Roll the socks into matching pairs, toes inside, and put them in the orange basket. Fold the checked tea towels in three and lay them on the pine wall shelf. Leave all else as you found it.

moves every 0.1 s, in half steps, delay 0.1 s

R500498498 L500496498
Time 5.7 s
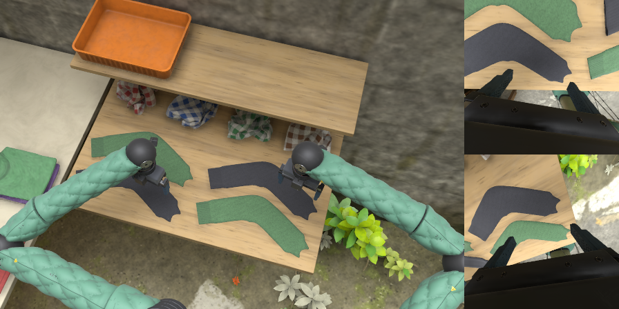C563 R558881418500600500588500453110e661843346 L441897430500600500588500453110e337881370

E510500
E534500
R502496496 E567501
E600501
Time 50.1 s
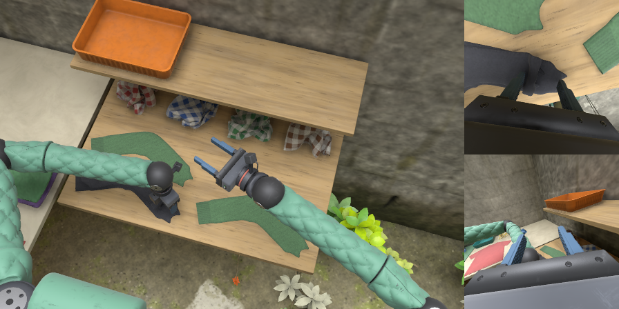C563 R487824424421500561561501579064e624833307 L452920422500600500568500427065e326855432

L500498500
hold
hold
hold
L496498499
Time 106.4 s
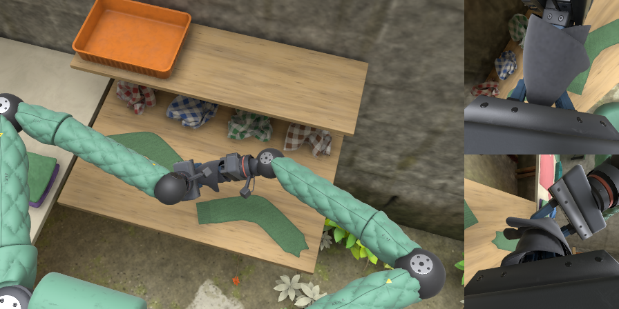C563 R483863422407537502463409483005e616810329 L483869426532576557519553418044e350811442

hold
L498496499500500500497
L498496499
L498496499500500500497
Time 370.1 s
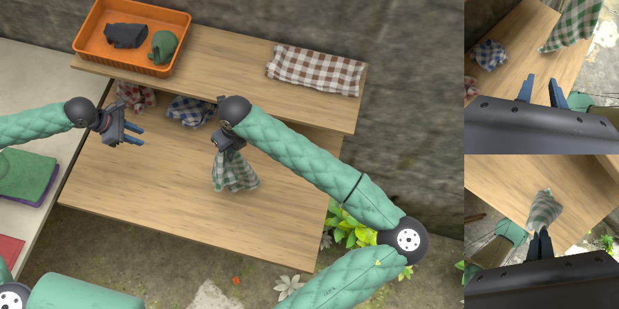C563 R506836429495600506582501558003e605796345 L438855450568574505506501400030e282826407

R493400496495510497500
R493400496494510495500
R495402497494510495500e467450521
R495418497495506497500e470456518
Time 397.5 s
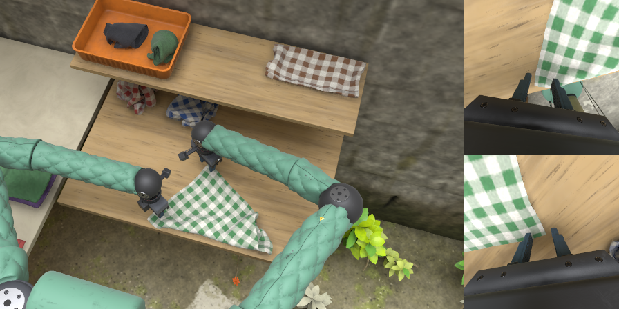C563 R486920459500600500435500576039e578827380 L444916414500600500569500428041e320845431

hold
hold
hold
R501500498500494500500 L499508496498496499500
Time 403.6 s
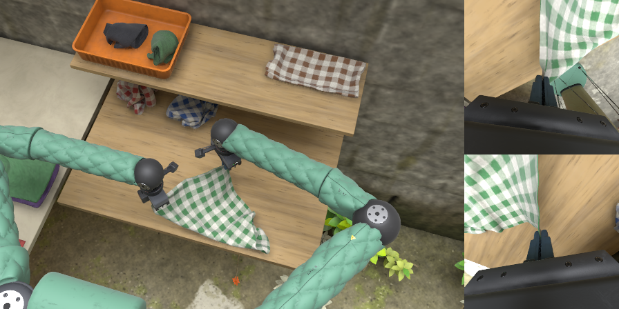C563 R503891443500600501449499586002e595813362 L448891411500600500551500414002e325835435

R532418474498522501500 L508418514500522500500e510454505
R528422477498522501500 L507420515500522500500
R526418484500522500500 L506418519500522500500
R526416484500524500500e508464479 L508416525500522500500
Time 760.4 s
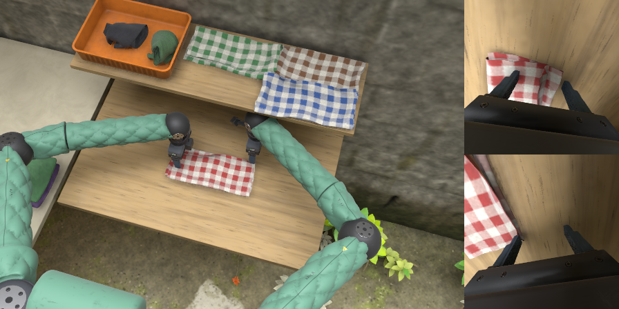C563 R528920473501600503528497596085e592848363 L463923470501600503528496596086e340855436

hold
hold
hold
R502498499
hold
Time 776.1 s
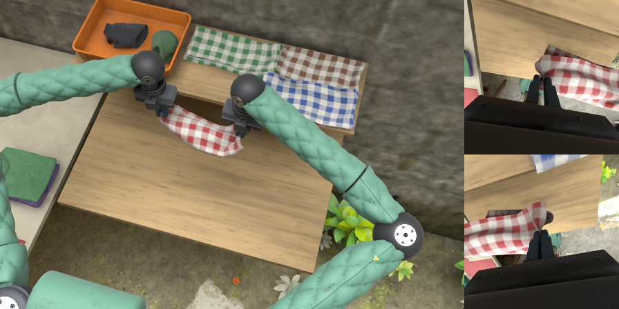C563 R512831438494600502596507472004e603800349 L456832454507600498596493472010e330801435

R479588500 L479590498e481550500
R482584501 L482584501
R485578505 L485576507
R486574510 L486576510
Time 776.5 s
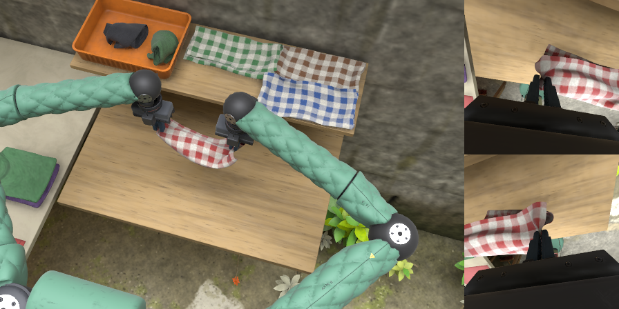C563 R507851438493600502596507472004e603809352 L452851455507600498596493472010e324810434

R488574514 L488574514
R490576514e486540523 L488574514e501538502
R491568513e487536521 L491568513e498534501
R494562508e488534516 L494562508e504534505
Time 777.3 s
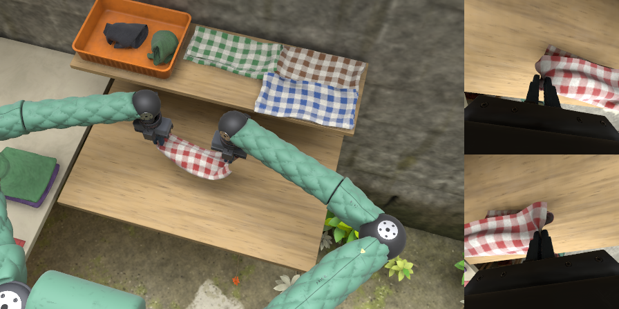C563 R504879443493600502596507472004e601823356 L448880459507600498596493472010e321824433

R509546495 L507544496
R510540493 L510540493
R512536490 L512536492
R512526490 L512528490e521512508
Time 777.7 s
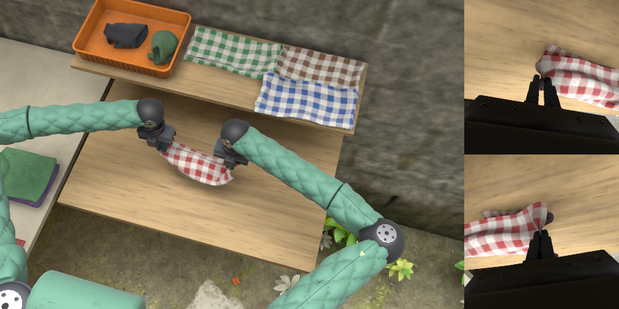C563 R505890442493600502596507472004e602828355 L449890459507600498596493472010e322829434

R510518493 L510518491e519510507
R506508494 L506506494
hold
hold
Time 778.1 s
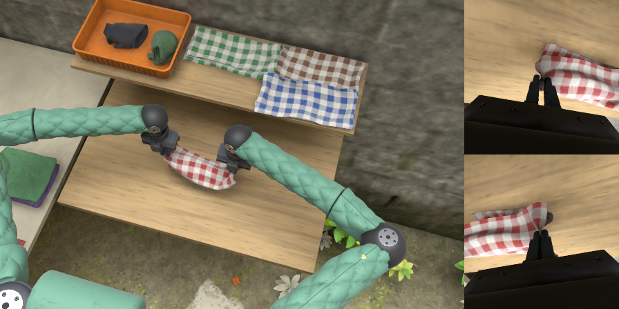C563 R508895441493600502596507472004e603831353 L452896457507600498596493471010e324831435

R499498498
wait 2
R501496498 L501496498
R501494496 L501494496
hold
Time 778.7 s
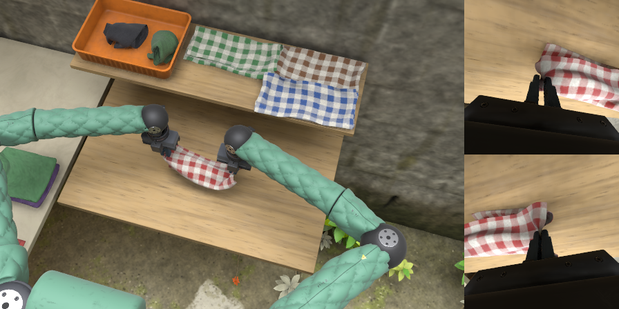C563 R508896441493600502596507472004e603831353 L452896457507600498596493471010e324831435

hold
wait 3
R501504491 L502504493
R502512487 L504510486
R504522480e503512495 L506520477
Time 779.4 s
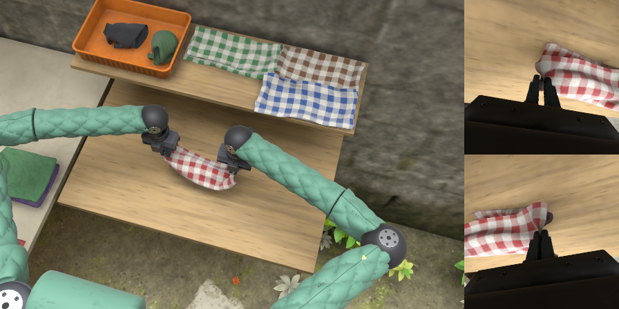C563 R508895441493600502596507472004e603831352 L452896457507600498596493472010e325831435

R505526475e504514493 L506526473500498500500
R504528474e504514493 L506530473
R503530476500498500500 L507530475
R504528480 L506528479
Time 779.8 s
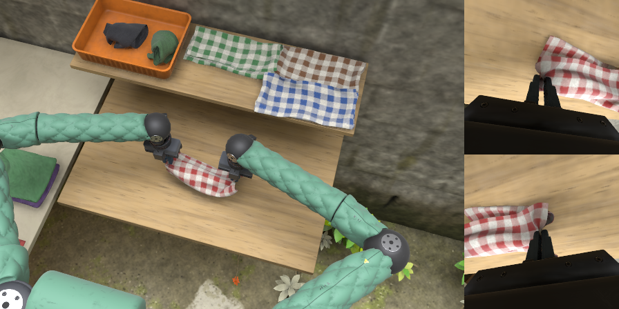C563 R509901436493600502596507472004e605832349 L454902452507600498596493472010e325834435

R506528479 L507526481
R505526482 L505526482
R504524484 L505524482
R502518487 L502520487
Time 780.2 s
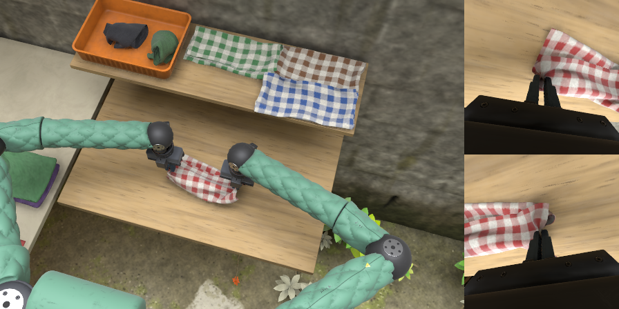C563 R510908432493600502596507472004e607836347 L455908448507600498596493472010e327838435

R501512491 L501512491e509504503
R501506496 L500504494e509502503
hold
L499498498
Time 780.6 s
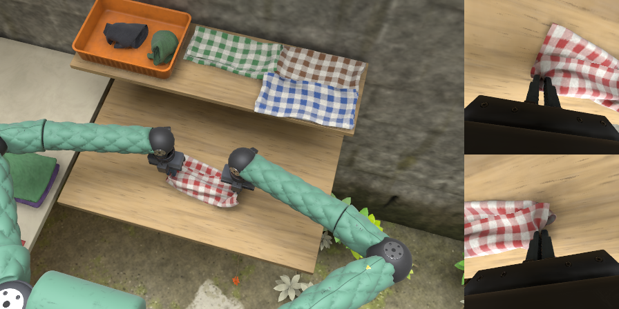C563 R511911430493600502596507472004e607837345 L456911447507600498596493472010e327839435

hold
hold
R501500498502502499500 L502498501500502500500
R503504497500506500500 L508502506500506500500
R505508496500508500500 L512504513500508500500
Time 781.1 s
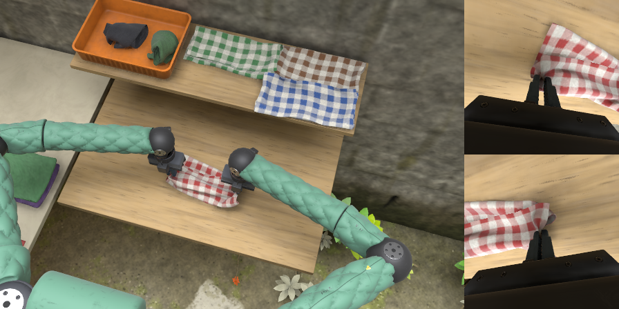C563 R511912430493600502596507472004e607837345 L456911447507600498596493472010e328839435

R506512498500510500500 L515508516500510500500
R506514498500512500500 L515508516502512499500
R506514498500512500500 L515510514502512499500
R505512496500510500500 L515510514502510499500
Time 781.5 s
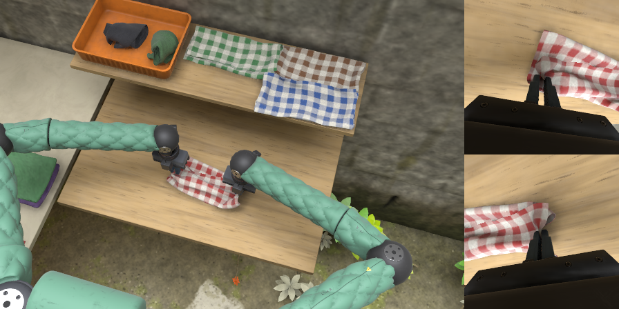C563 R513915430493600502593507465004e608839344 L459913450507600498593493465010e331840436

R503514497500508500500 L514512512500508500500
R504514499500506500500 L514512512500506500500
R504514499500506500500 L514514512502506499500
R504514499500508500500 L512514511502508499500
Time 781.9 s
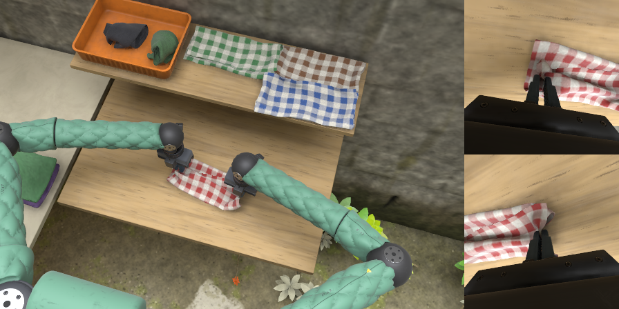C563 R514918430494600502591507459004e608841343 L463916453506600497591493459010e335841438

R503514497500508500500 L510514512500506500500
R503510497500506500500e494504508 L509510508500506500500
R501506498 L506508505
L502502501
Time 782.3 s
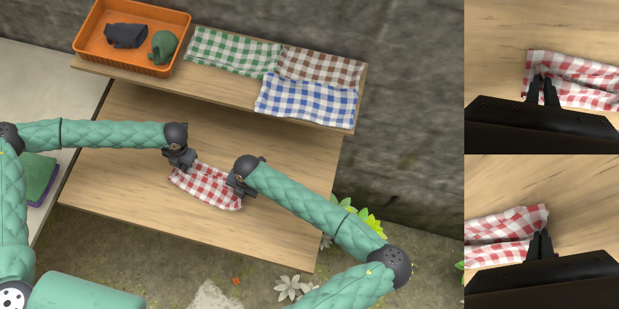C563 R515921430493600503589507455004e608842343 L465920456506600497589493455010e338843438

hold
hold
hold
L497490497500498500500
R499500498498498499500 L494480494500496500500e501490502
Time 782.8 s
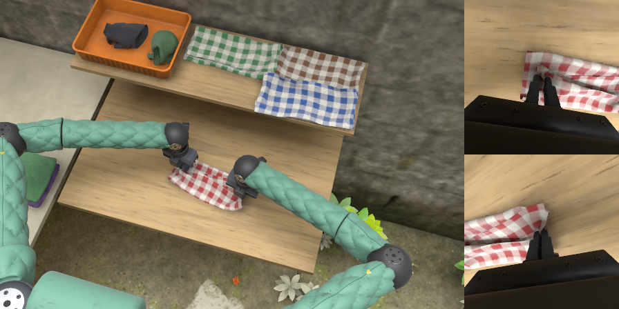C563 R515921430493600503589507455004e608842343 L466920456506600498589493454010e339844438

R499498498498496499500 L490472486500492500500
R498498499500494500500 L488468481500490500500
R498498499500494500500 L486474475500488500500
R499498498500494500500 L485478473500488500500
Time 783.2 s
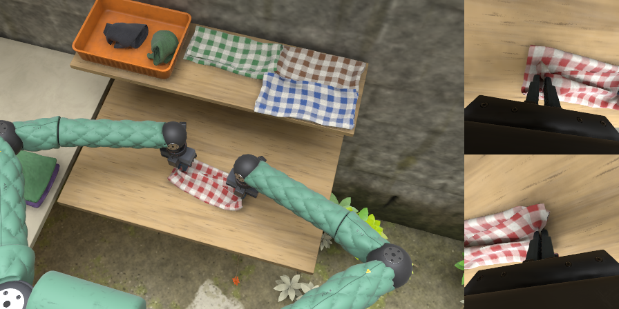C563 R515921430493600502590507457004e608841343 L464916454507600498591493459010e337841438

R498498499500492500500 L484488467498486501500
R498498499500490500500 L483494459498484501500
R498498499499490498500 L481498451498482501500
R499498498500492500500 L478500450498482501500
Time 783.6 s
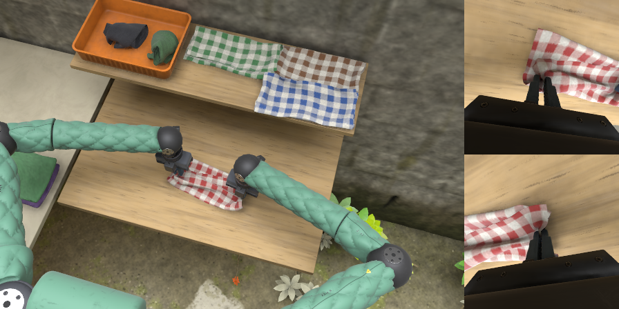C563 R515921430493600502592507462004e608841343 L461913447507600498595493469010e333840437

R499498498500492500500 L483502457498484501500e488508495
R500498500500492500500 L488504466500484500500e495506497
R498498501502494499500 L492506475500488500500
R499500498502494499500 L495512483498492501500
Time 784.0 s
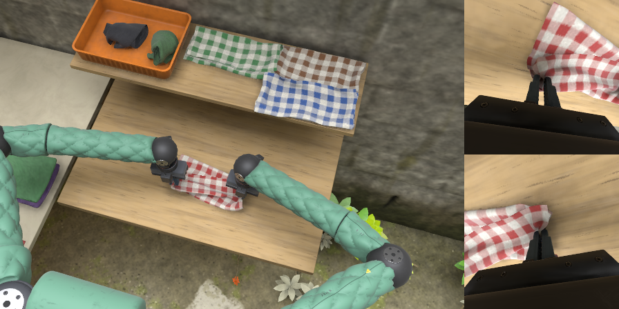C563 R515921430493600501594507467004e608841343 L458914438507600498598493481010e329841436

R499498498 L496518489498492501500
R499498498500496500500 L498524492500492500500
L498522494
L501518496500496500500
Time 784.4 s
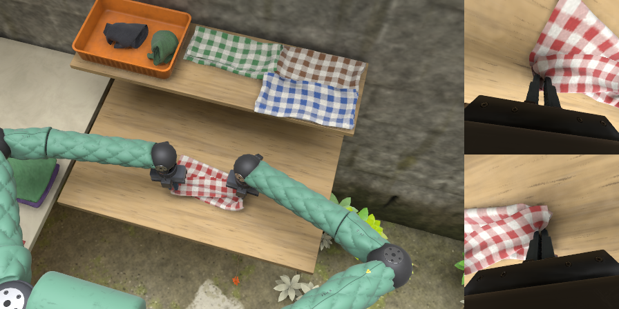C563 R515921430493600502595507470004e608841343 L457918436507600498599493487010e329844435

hold
hold
hold
L498498499
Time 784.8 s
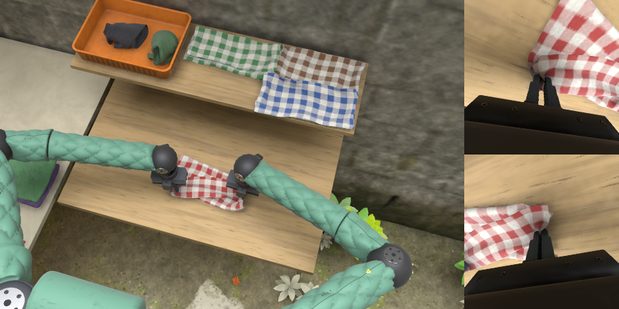C563 R515921430493600502595507471004e608841343 L458921436507600498599493489010e329845435

hold
R498498499499498498500
hold
L498498499
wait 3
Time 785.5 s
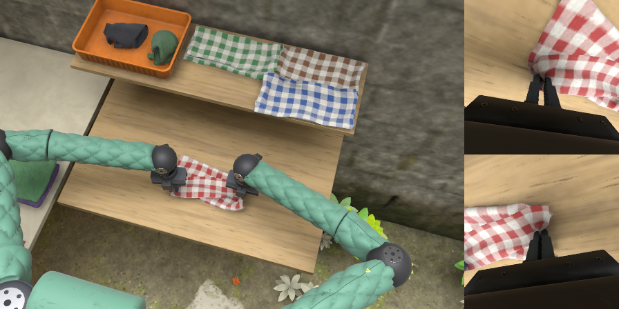C563 R515921430494600502596506472004e608841344 L457921436507600498599493489010e329846435

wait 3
L498498499500500500505
L493498498500500500510
L489498497500500500509
L487496498500500500512
L487496500
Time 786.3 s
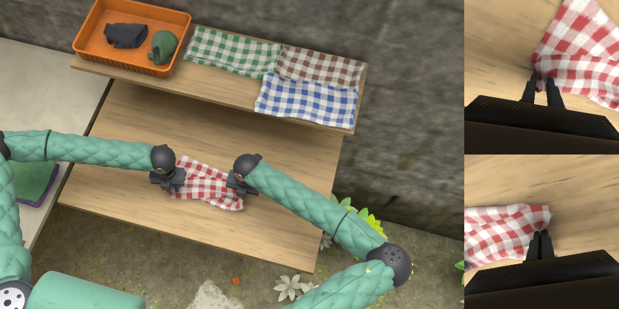C563 R515921430494600502596506472004e608841344 L456921435507600498599493489020e328846434

L487496500500500500527
L487498500
L488496502
L489486505
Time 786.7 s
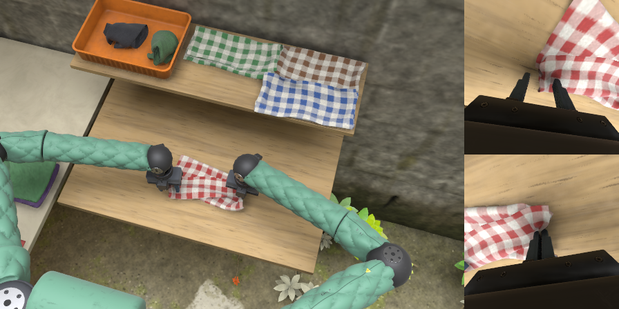C563 R515921430494600502596506472004e608841344 L454921436507600498599493489046e326845433

L490476509501500502500e501482504
L491472513e506482505
L495472518501500504497
L497476524
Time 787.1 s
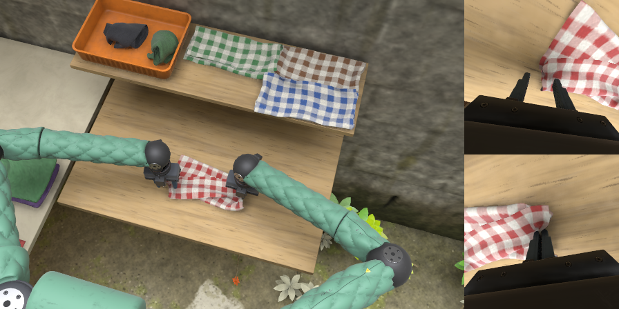C563 R515921430494600502596506472004e608841344 L452917438506600498599494489046e324842433

L500480527501500502500
L500488527501500502500
L501490523
hold
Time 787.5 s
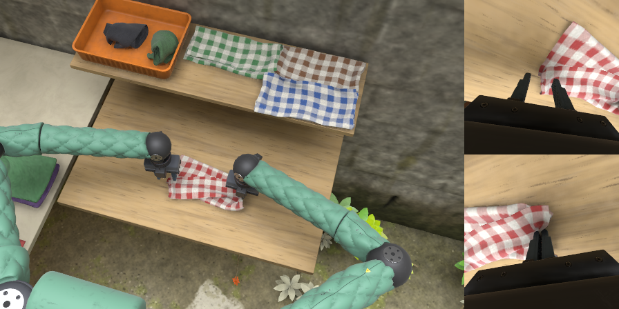C563 R515921430494600501596506472004e608841344 L452913444504600498599496489043e325840434

L501496502
hold
hold
L506500498502500501497
L515504500502498501493
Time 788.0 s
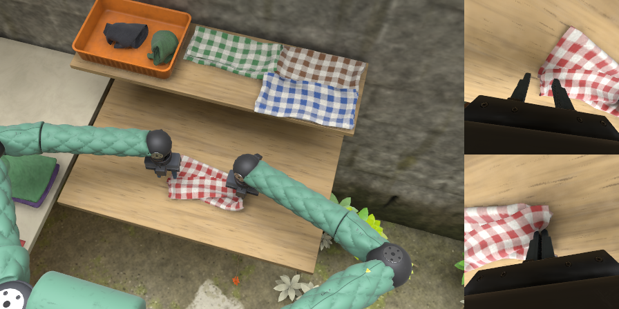C563 R515921430494600502596506472004e608841344 L452913445504600499599496489043e325840434

L523510499501496504500
L527512498501494504489
L525514499501494504500
L518514499501494504488
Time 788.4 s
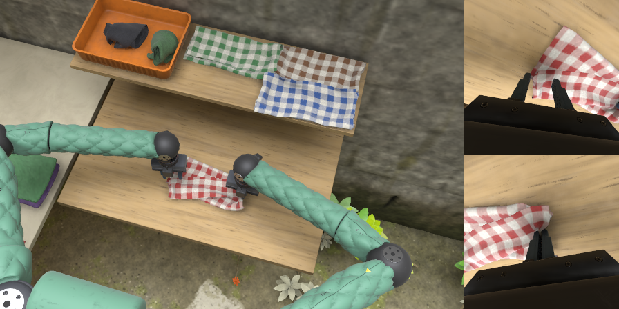C563 R515921430494600501596506472004e608841344 L457916445501600500600499492043e331841436

L513514500
L509516501
L506516500e520508504
L504516501
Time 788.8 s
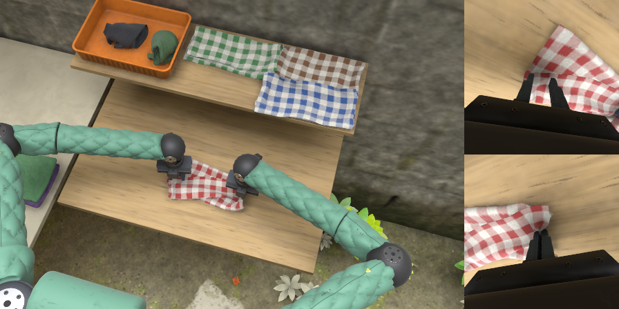C563 R515921430494600502596506472004e608841344 L460920446500600500600500494031e335843437

L502512501
L500510500
hold
hold
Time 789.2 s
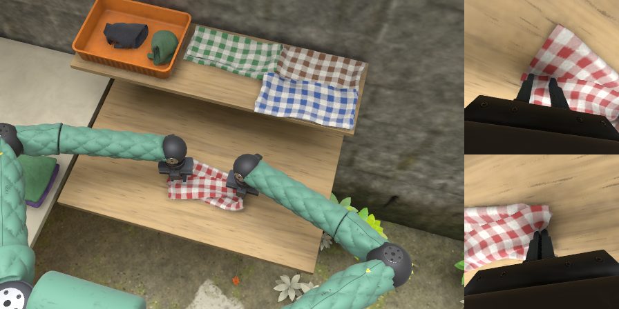C563 R515921430494600502596506472004e608841343 L461923446500600500600500494031e337844438

hold
L499500498
hold
L498502499
L498502499
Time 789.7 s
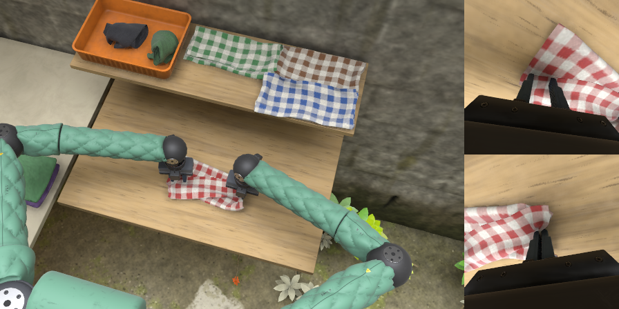C563 R515921430494600502596506472004e608841343 L461923446500600500600500494031e337844438

L498502499
L499502498500500500497
hold
hold
L499502498500500500495
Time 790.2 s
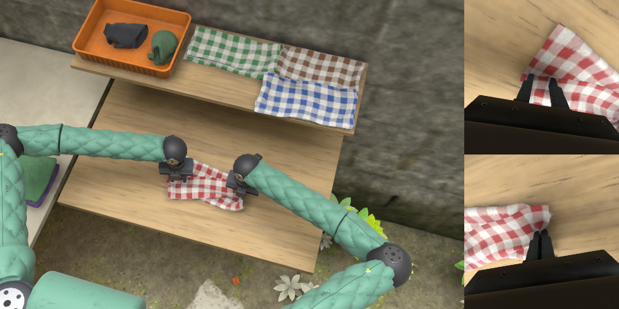C563 R515921430494600502596506472004e608841344 L461924446500600500600500494031e337845438

hold
L501502498500500500495
L503502497
L503500497501500498494
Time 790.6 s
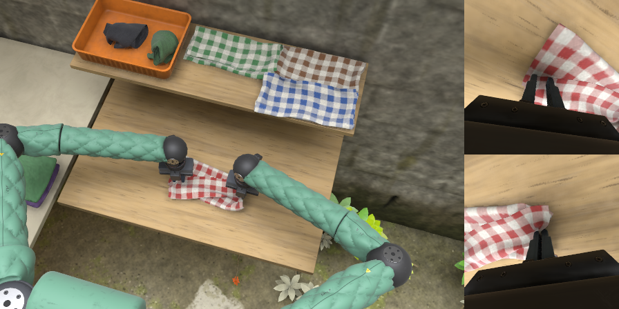C563 R515921430494600502596506472004e608841344 L461924446499600500600501494020e337845438

L504502499
L504502499500500500495
L503500497
L503500497500500500497
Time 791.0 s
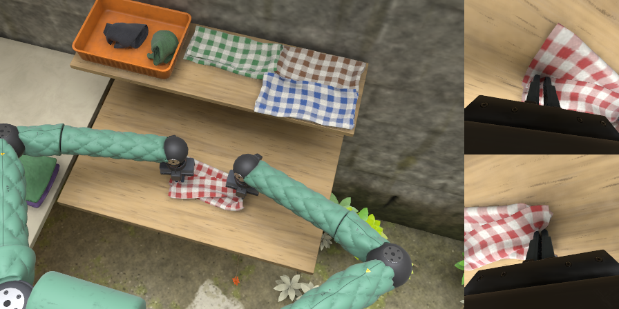C563 R515921430494600502596506472004e608841344 L462924446500600500600500494009e338845438

L503502497
L503502497499500498495
L503502497
L504502499
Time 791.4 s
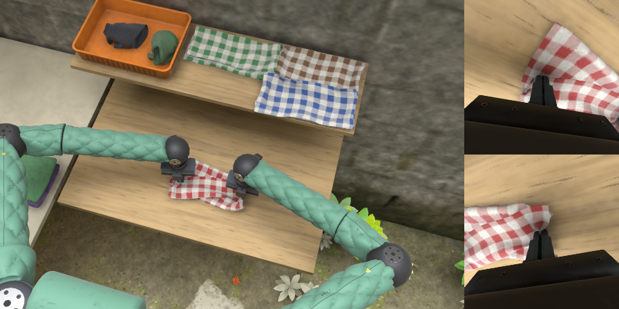C563 R515921430494600502596506472004e608841344 L463924446500600500600500494001e339845438

hold
hold
hold
hold
R499498498500502500500 L499492498502502499500
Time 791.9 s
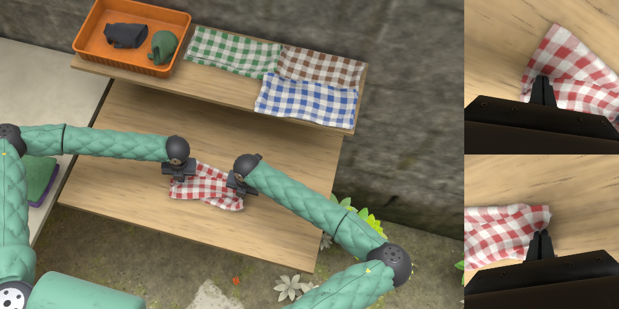C563 R515921430494600502596506472004e608841344 L463924446500600500600500494001e339845438

L498484501502504499500
R499496498501504502500 L499474504500506500500
R498496499501504502500 L500470506500508500500
R498496499500504500500 L502474512500512500500
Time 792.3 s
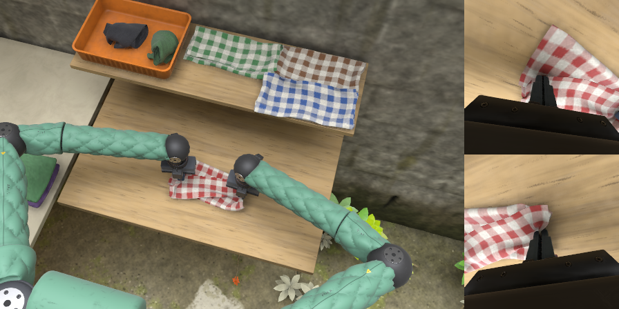C563 R515921430493600502595507469004e608841343 L463920447500600500600500491001e339844438

R498498499500506500500 L502482520500514500500
R498498499500506500500 L505488530500516500500
R498498499500506500500 L509492537500516500500
R498496499500508500500 L509494537500518500500
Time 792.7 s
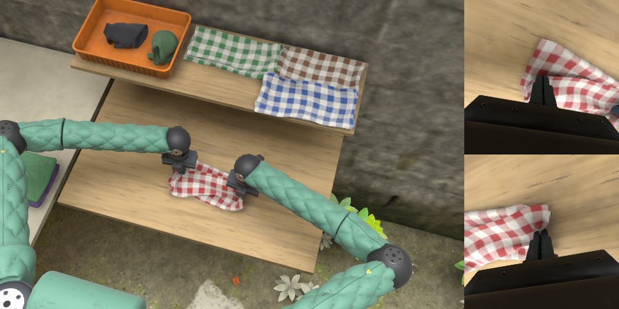C563 R515921430493600502594507466004e608842343 L464917451500600500598500482001e340842439

R499498498500508500500 L509494537500518500500e521496506
R499498498500506500500 L507496531502516499500e521494506
R498498499500506500500 L508500527502514499500
L507504523502514499500
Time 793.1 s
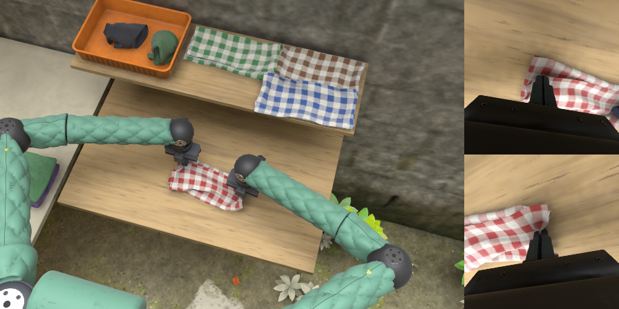C563 R515921430493600502592507461004e608842343 L466917460500600501595500469001e343840440

R498498499500504500500 L506506521500514500500
R499496498498506501500 L506508519500514500500
R499498498498506501500 L507510517500512500500
R499498498499504498500 L506510513502510499500
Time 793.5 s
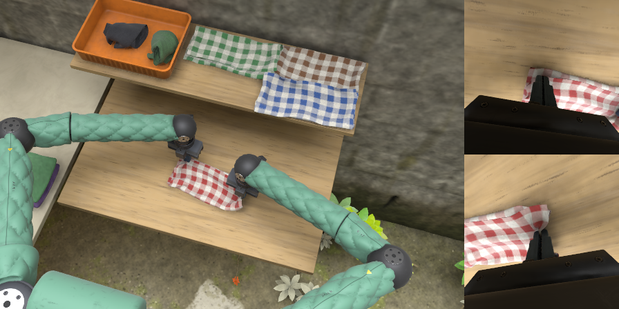C563 R515921430492600502590508457004e608842343 L468919464500600500591500459001e345841440

R498498499499504498500 L502508508502508499500
L501502502
hold
hold
hold
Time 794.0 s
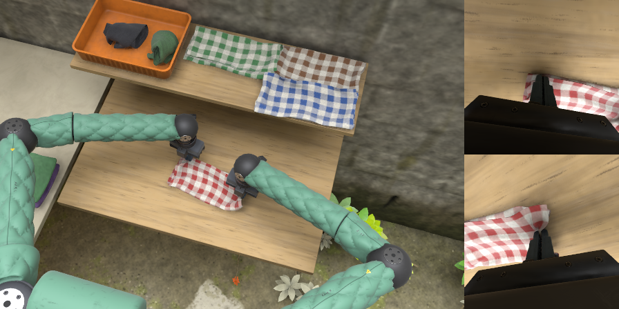C563 R515921430493600502589507455004e608842343 L469921466500600501590500456001e347842441

L494498502498500501510
L490498503498500499516
L487498506
L485498505499500498511
L487498504
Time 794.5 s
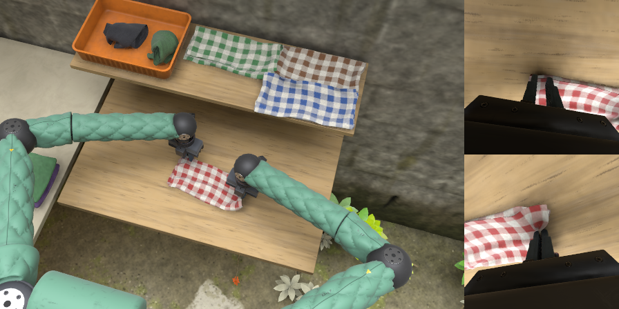C563 R515921430493600501589507456004e608842343 L468921466500600500590500456017e346842440

L486498502499500498506
L489490499
L491482497499500496506
L492478494
